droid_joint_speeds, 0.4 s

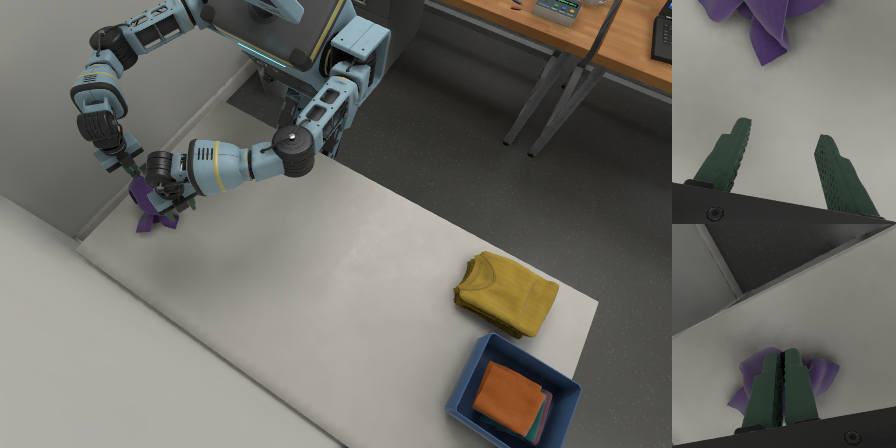R joints 112 30 -78 78 -100 96 -31, 607 -188 909, 4 -1 -100, -98 21 -4, 5. L joints 122 10 -92 62 93 -83 -55, 630 33 928, 8 -10 -99, -95 29 -11, 54. Torso joints 383. Base. Camera 800 650 1898, -35 -22 -91, -54 84 1

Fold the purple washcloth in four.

[-0.05, 0.18, 0.05, 0.45, 0.07, 0.09, 0.58, 0.97, -0.04, -0.16, 0.01, -0.27, -0.02, -0.03, -0.55, 0.54, 0.000, 0.000, 0.000, 0.000]
